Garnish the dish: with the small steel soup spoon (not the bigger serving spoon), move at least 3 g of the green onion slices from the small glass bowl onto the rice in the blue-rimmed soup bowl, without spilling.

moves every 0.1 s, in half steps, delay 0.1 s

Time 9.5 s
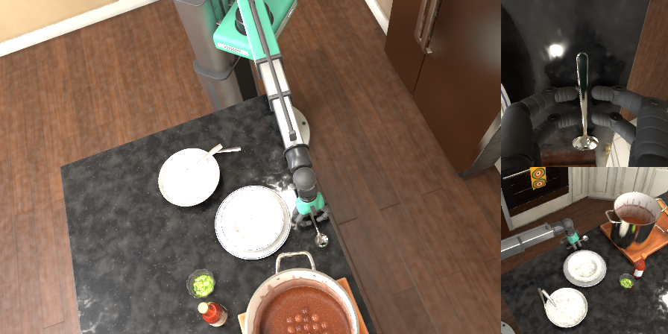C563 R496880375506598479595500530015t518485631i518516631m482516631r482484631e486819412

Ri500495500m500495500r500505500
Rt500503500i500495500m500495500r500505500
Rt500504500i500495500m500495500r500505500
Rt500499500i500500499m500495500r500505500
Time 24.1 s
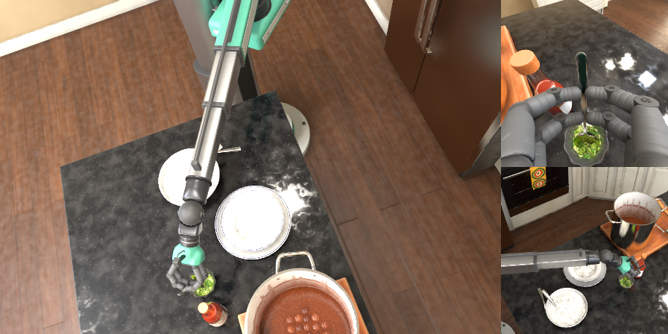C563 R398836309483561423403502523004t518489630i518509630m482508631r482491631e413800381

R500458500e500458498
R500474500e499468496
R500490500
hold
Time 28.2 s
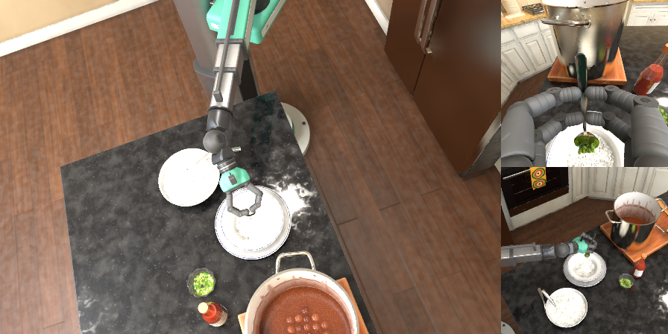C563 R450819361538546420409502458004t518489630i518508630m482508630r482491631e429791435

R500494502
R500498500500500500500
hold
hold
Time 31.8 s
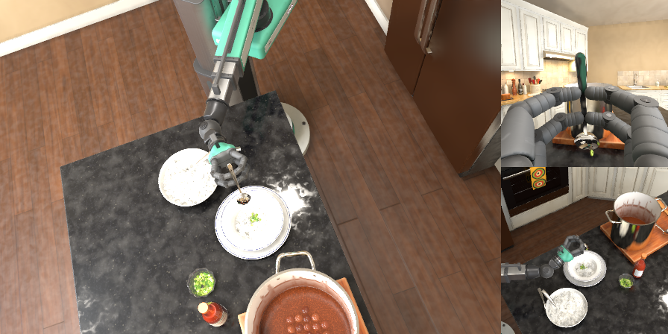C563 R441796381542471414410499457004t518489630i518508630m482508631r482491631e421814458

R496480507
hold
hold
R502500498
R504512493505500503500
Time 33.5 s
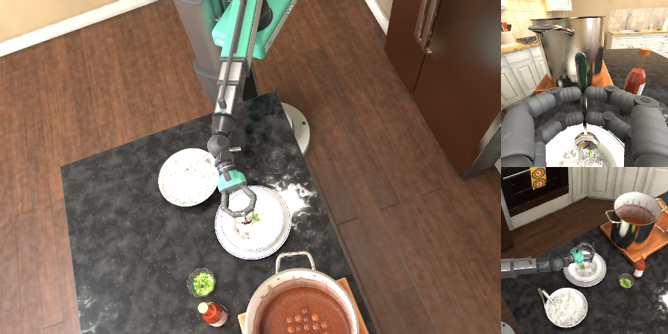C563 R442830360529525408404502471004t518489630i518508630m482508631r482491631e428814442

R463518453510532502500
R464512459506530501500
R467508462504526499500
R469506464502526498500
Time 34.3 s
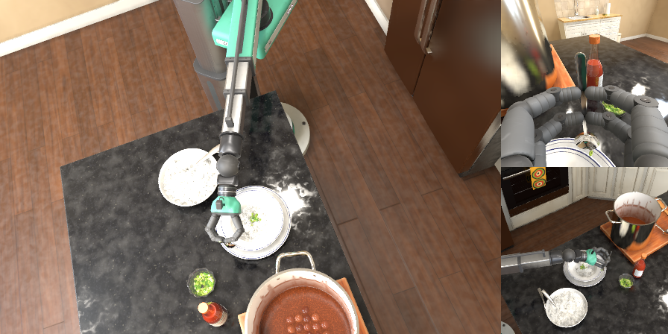C563 R426835341489534407401502512004t518489630i518508630m482508631r482491631e434814424

R463500463500530500500
R456500458500534500500
R453500455500536500500
R451498452500538500500t500503498r500505497
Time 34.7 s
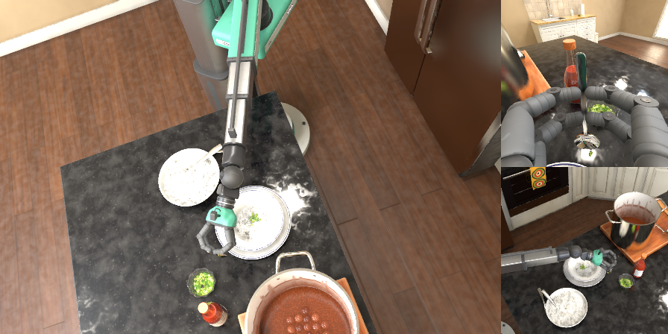C563 R417835333469534411406502534004t518489630i518508630m482508631r482491631e437814413

R451498452500540500500
R451498452500540500500
R453498453500538500500
R457498456500536500500
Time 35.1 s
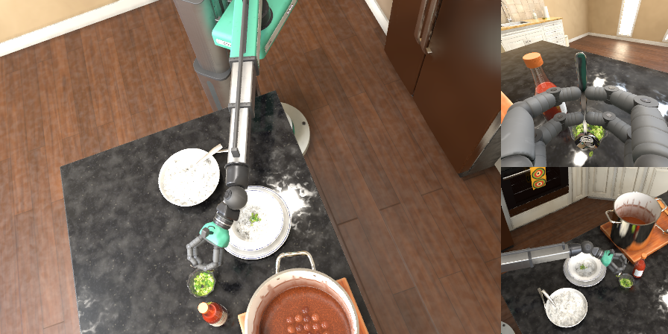C563 R405835323444534424420502560004t518489630i518508630m482508631r482491631e440814395

R460500458500534500500
R468500468500526500500
R478500479500518500500
R488498489500510500500
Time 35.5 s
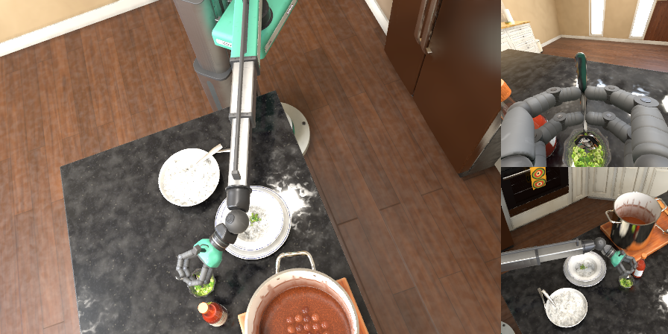C563 R396835315428534440437502577004t518489630i518508630m482508631r482491631e441814377

hold
hold
hold
hold
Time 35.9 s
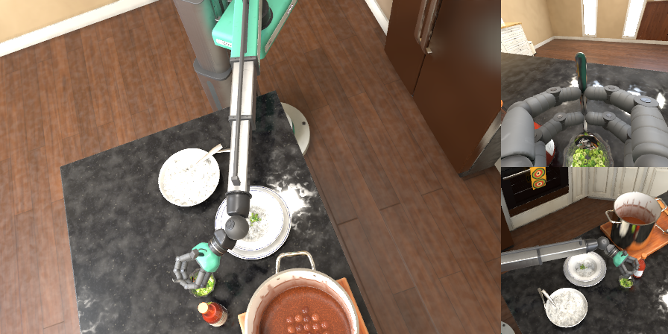C563 R394835313425534443440502580004t518489630i518508630m482508631r482491631e441814373

R489512494505500495500
R480526487508500490500
R477532485509500486500
R478532487509500486500
R484528490509500488500
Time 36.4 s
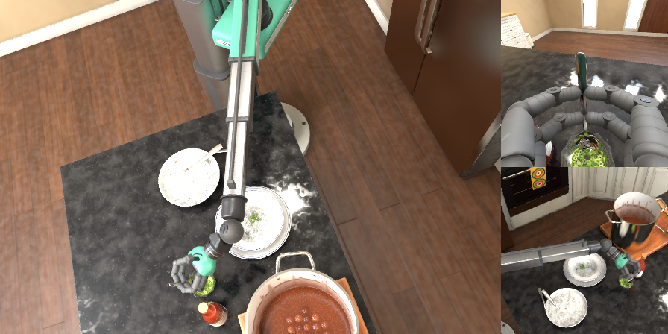C563 R391839311427541445440502580004t518489630i518508630m482508631r482491631e437814370

R487522493508500490500
R491518494506500491500
R493518494506500491500
R493520494506500491500
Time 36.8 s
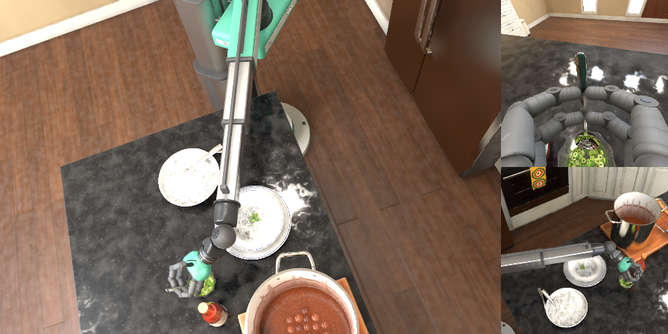C563 R388845310431550448441502580004t518489630i518508630m482508631r482491631e432814366

R491520494506500489500
R491520496506500489500
R495520497508500490500i500497499
R497520497508500490500
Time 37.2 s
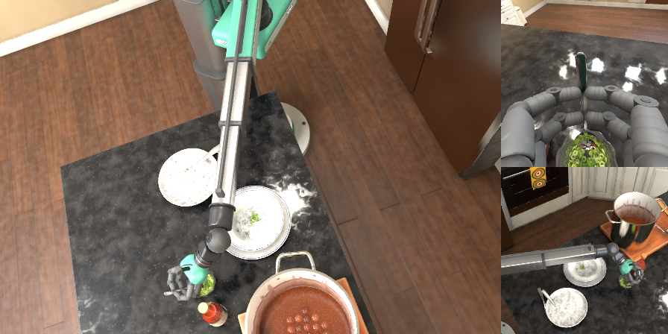C563 R386849308435558450441502581004t518489630i518508630m482508631r482491631e428814364

R498520498506500489500
R503518503506500489500
R509516506506500491500
R512510509505500495500
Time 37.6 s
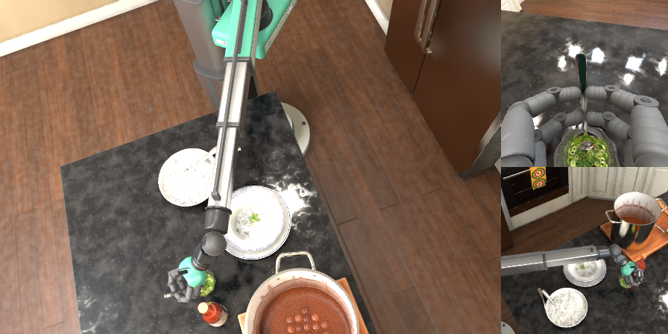C563 R386854308440565454441503581004t518489630i518509630m482508631r482491631e426814362

R516504512
R518500512500500500500
R518496512
R516492512497500503500
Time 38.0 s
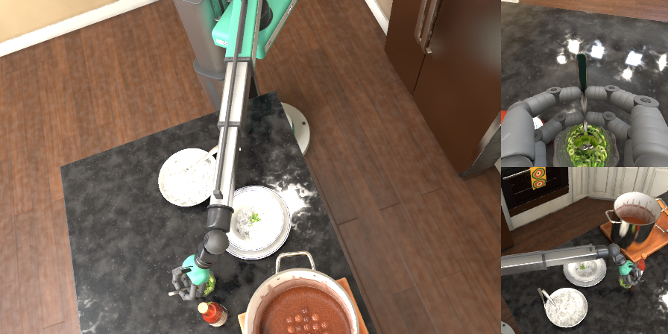C563 R389855311441567455441502581004t518489630i518509630m482508631r482491631e428814363

R514488511494500507500
R514488509494500507500
R513488507496500507500
R507490504
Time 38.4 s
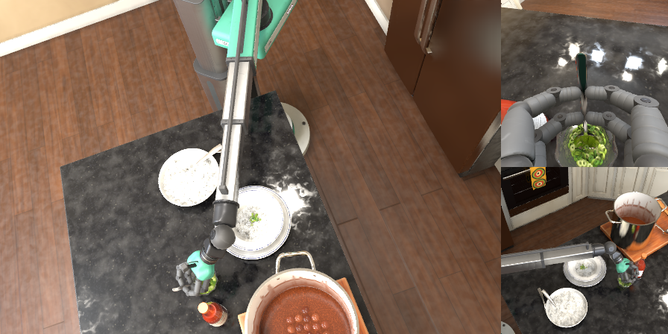C563 R393853313439563453441503581004t518489630i518509630m482508631r482491631e432814367

R503496503
hold
hold
hold
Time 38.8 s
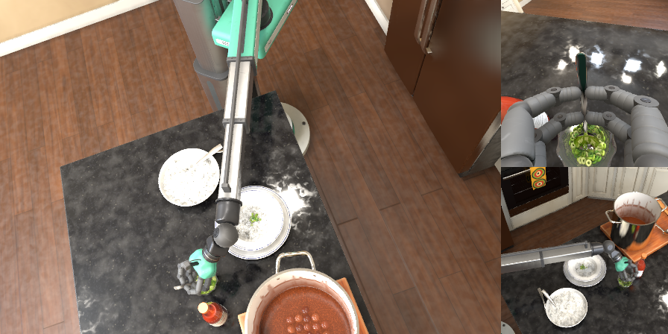C563 R394852314437562453441502581004t518489630i518509630m482508631r482491631e434814368

R500496500
R500484500498500500500e500486502
R500468500e500470502
R500454500500500500500e502460502
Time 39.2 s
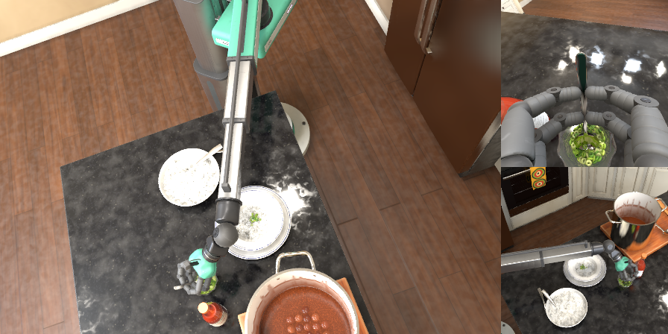C563 R394850314437562452441502581004t518489630i518509630m482508631r482491631e434812368

R500446500e503456503
R500446500e503456503
R500448500e502456502
R500450500e500458500
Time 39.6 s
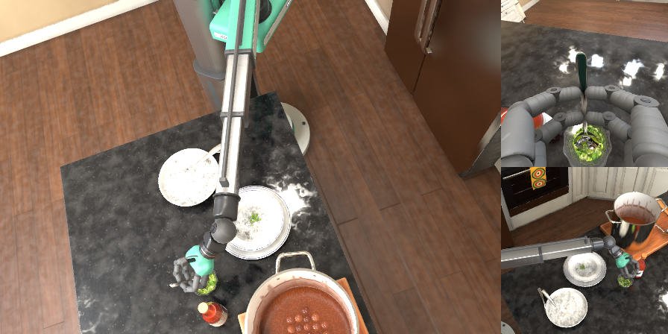C563 R394840314437560452441502581004t518489630i518509630m482508631r482491631e434803368

R500452500e500458500
R500458500e498458500
R500472500e497466497
hold
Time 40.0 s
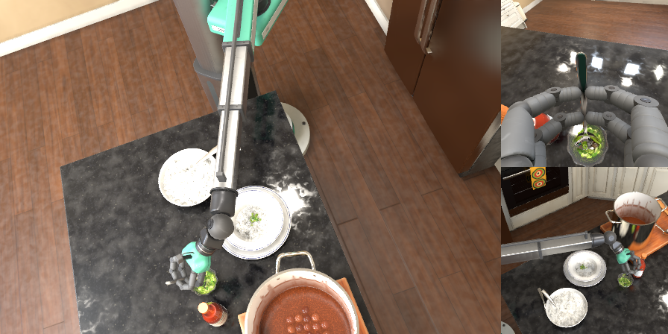C563 R394830314437561452441502581004t518489630i518509630m482508631r482491631e434793368

hold
hold
hold
R500492498497496505500
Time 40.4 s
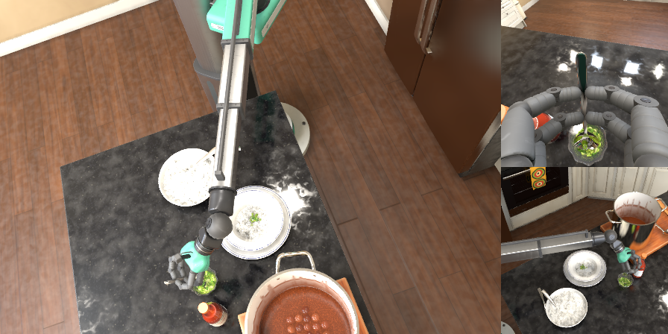C563 R394829314437562452441502581004t518489630i518509630m482508631r482491631e434791368

R501482496494494511500
R501472496491490514500
R501464496488488516500
R498466498489490514500
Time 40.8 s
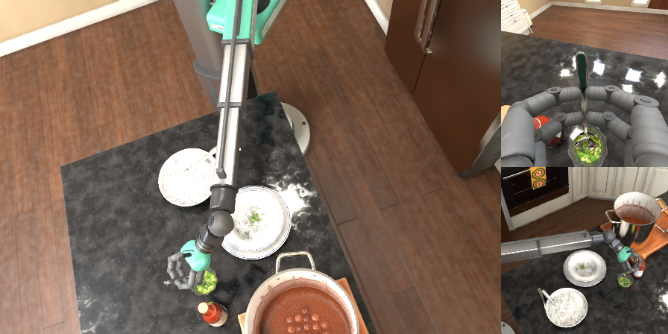C563 R394825313436555447437502578004t518489630i518509630m482508631r482491631e435791370

R498474498490492510500
R500486498
R500496500497498503500
hold
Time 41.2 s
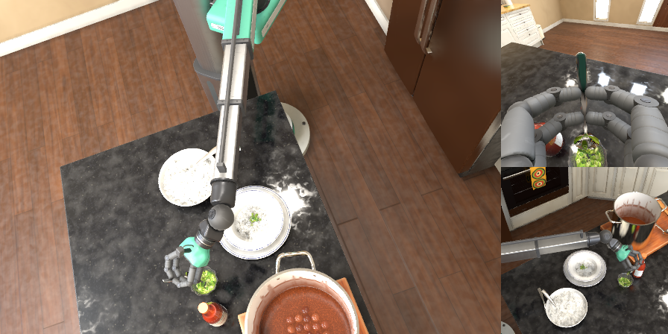C563 R394819312435546440433502574004t518489630i518509630m482508631r482491631e435791374

hold
hold
R500508500e500508500
R500524500e500524500
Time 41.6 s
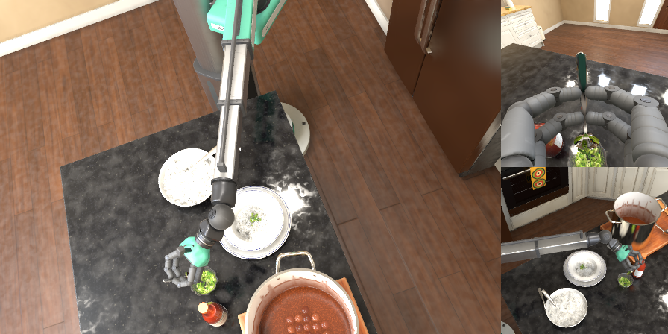C563 R394819312435545439432502573004t518489630i518509630m482508631r482491631e435791374

R500542500e498538500
R500552500e498544498
R500556500500500500500e497544497
R500554500e498544498
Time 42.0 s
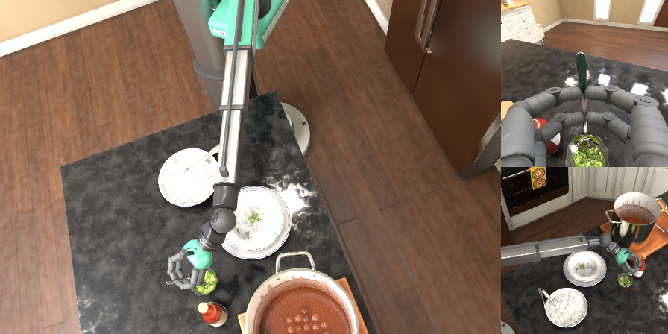C563 R394829312435547439432502574004t518489630i518509630m482508631r482491631e435799374

R500546500e500542500
R500534500e503542503
R502518500e502522502
hold
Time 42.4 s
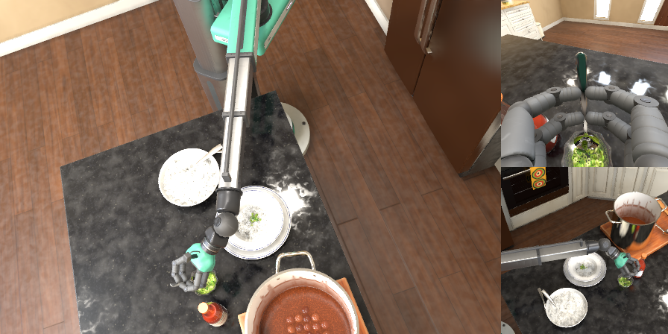C563 R394837312435546439432502573004t518489630i518509630m482508631r482491631e435808374

R500498502
hold
hold
R492512492505500495500
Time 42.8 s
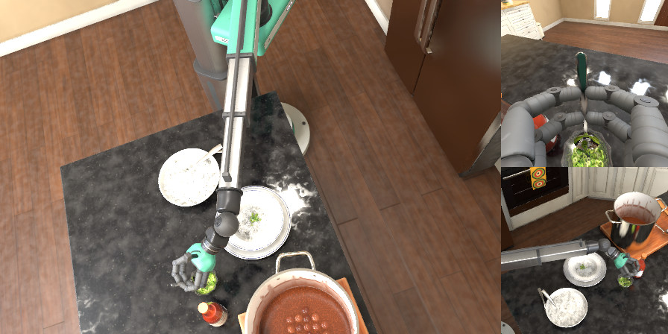C563 R394837312435546439432502573004t518489630i518509630m482508631r482491631e435809374

R485524486508500490500
R481530484511500488500
R485528486511500488500
R488524489509500488500
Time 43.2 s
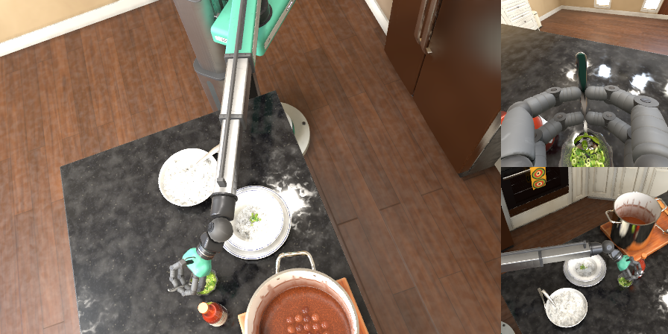C563 R391842309439554442432502574004t518489630i518509630m482508631r482491631e431809370

R489522494508500490500
R491520494508500492500
R493518494508500492500
R493518494508500492500
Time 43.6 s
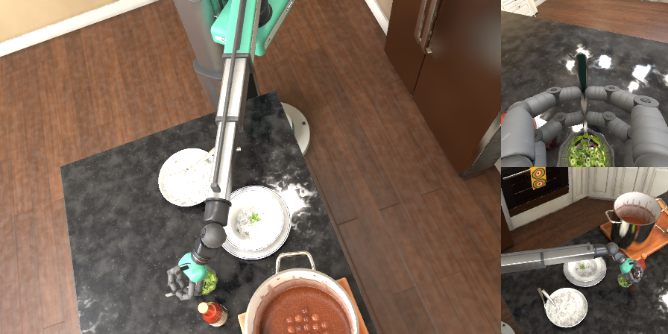C563 R389847308443562446433502574004t518489630i518509630m482508631r482491631e426809366

R493518492508500490500
R493520492508500490500
R493520494508500490500
R493520496508500490500
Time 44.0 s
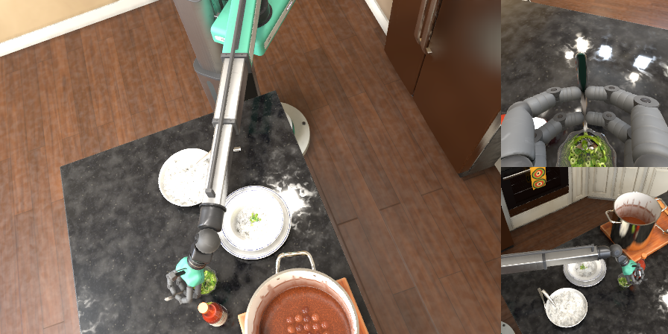C563 R387852306448570450433502574004t518489630i518509630m482508631r482491631e423809362

R495520497508500490500
R497520497508500490500
R498520498510500490500
R500522498511500488500
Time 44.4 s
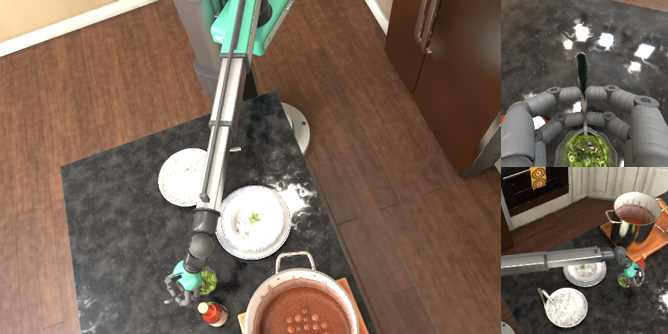C563 R386856306454577455433503574004t518489630i518509631m482508631r482491631e418809359

R504520501509500488500
R507512508506500493500
R512506513503500497500
R515502514i500496498
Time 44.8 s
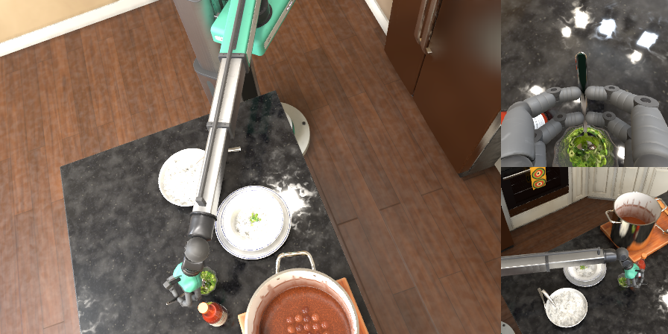C563 R388859307460582460433503574004t518489630i518509631m482508631r482491631e416809356

R515500514500500502500
R515496514497500505500
R516490512494500507500
R514488511492500507500
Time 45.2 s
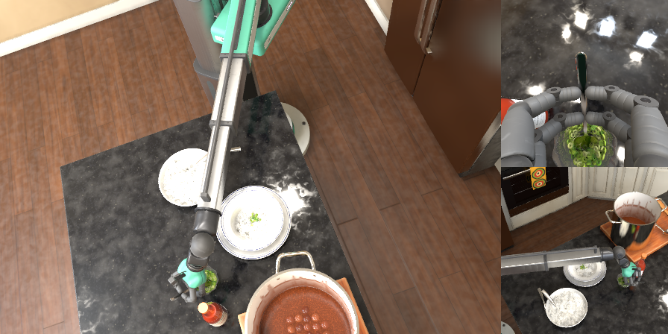C563 R391859310458581459433503574004t518489630i518509630m482508631r482491631e419809359

R512488511494500507500
R507492506497500505500
hold
hold
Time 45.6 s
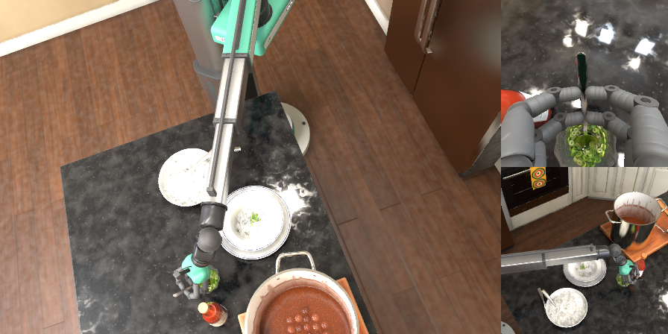C563 R393857311455577456433503574004t518489630i518509630m482508631r482491631e423809363

hold
hold
R500496500
R500484500e500484502
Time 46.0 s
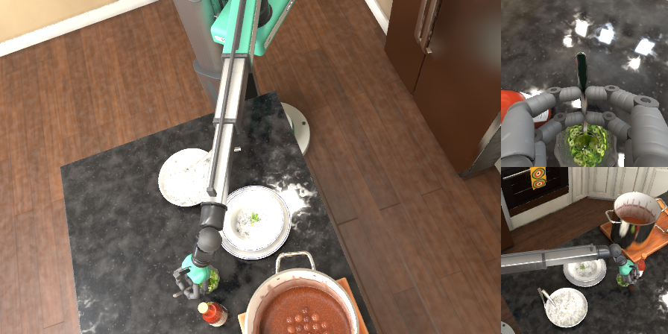C563 R393857311455578456433503574004t518489630i518509630m482508631r482491631e423809363

R500466500e500468502
R500452502e501458504
R500444502e503456507
R500446500e503456505
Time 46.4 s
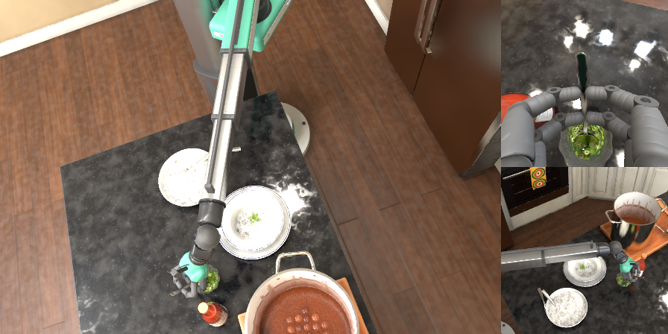C563 R393849312454577456433503574004t518489630i518509630m482508631r482491631e423803363

R500448500e502458502
R500456500e498458500
R500470500e495466497
hold
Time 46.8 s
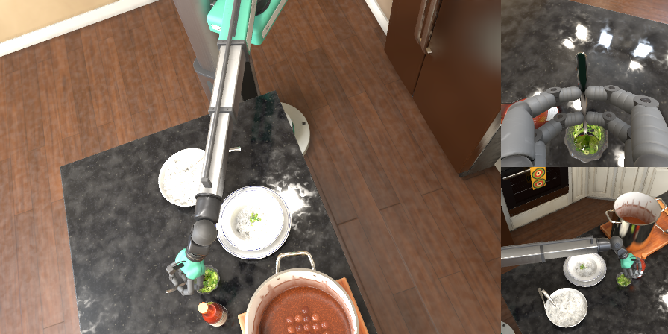C563 R393839312454577456433503574004t518489630i518509630m482508631r482491631e424793364

hold
hold
R500500500
hold
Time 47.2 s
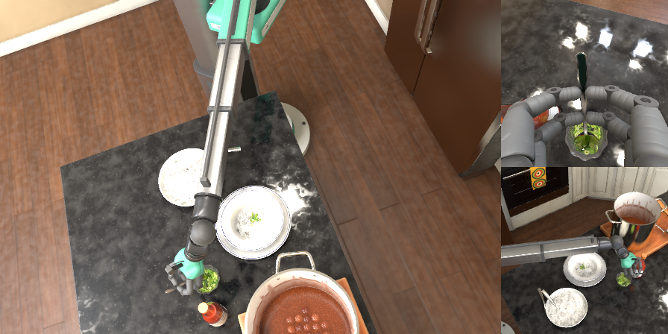C563 R393838311455578456433503574004t518489630i518509630m482508631r482491631e423791363

hold
R497508497503500495500
R492516492508498490500
R485524484514494485500
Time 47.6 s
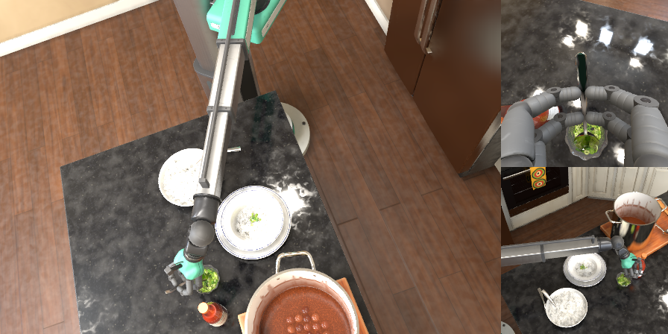C563 R392840311457580458433503574004t518489630i518509630m482508631r482491631e422791363

R483530482519492480500
R484532478522488476500
R488530479524486477500
R500524490523482480500
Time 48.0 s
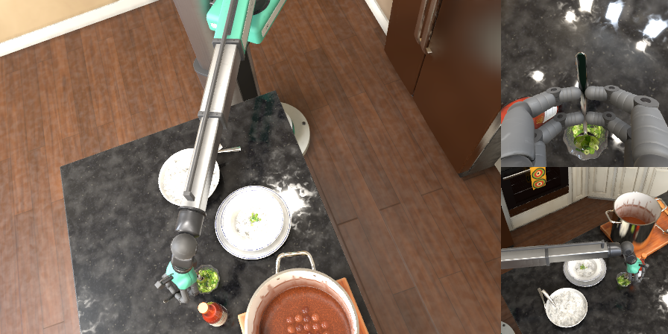C563 R389846307473590467428503569004t518489630i518509630m482508631r482491631e412791353

R518518504520480482500
R541510526513474488500
R562504542505468495500
R575500551502466498500
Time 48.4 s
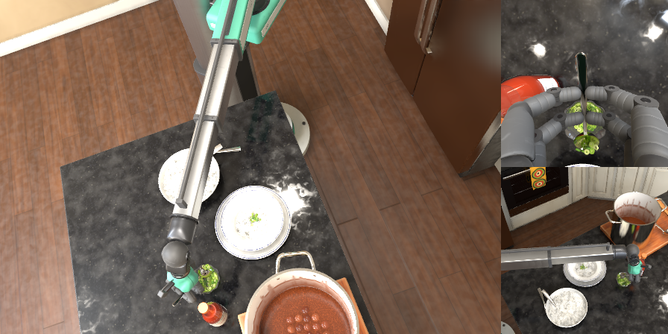C563 R396850310487596475417503556004t518489630i518509630m482508631r482491631e407791348

R575500549500466500500
R574500547500468500500
R573500549500468500500
R575500551500468500500
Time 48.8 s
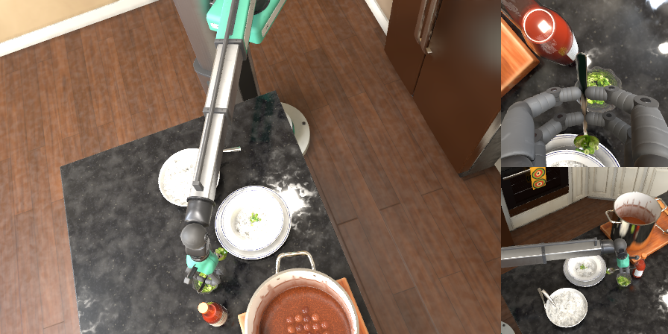C563 R413850321494596473406503533004t518489630i518509630m482508631r482491631e418791361

R573498551498468500500
R570496552494468499500
R570492554490468500500
R564488553484470500500
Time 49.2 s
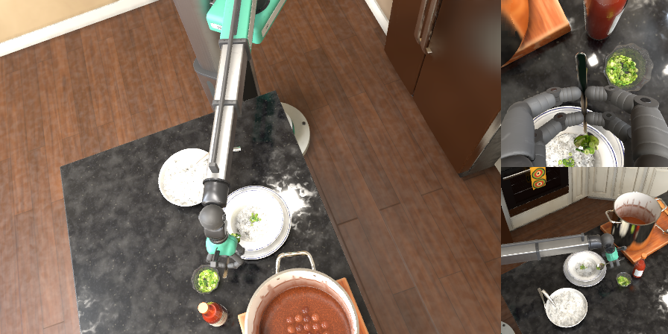C563 R429849332501595469400504508004t518489630i518509630m482508631r482491631e429791374

R556484551480472500500
R548480550476474499500
R541476548472476496500
R529470543470480496500
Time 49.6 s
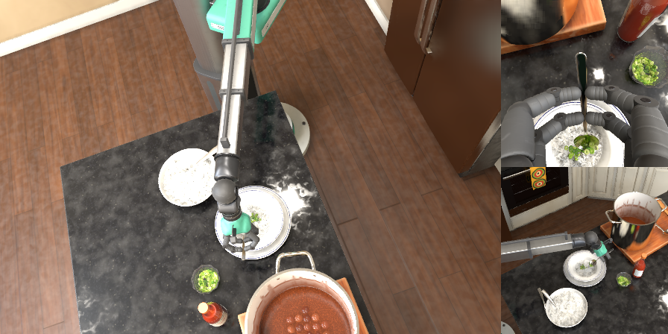C563 R442845343509589455401503486004t518489630i518509630m482508631r482491631e437790393

R520468537471482494500
R517464533471480492500
R512462527471478492500
R507458526469480491500
